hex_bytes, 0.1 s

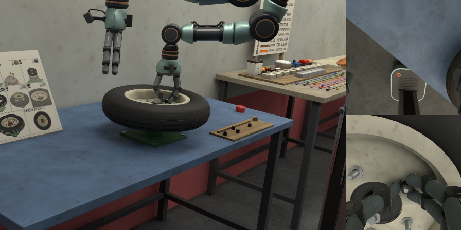R 11 394 1621, 0 100 0, 96 0 27, 7, tips 0 -12 145, 12 11 145, -12 12 146. L -139 213 1212, 0 100 0, -1 0 100, 126, tips 0 75 145, 12 -74 147, -12 -74 147. Base. Camera 528, 2 27 96, 100 -9 0

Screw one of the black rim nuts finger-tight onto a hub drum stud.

7F58047D87FC801595EA5800800800800800800800800800800800800800800800000800800800800800800800800800800800800
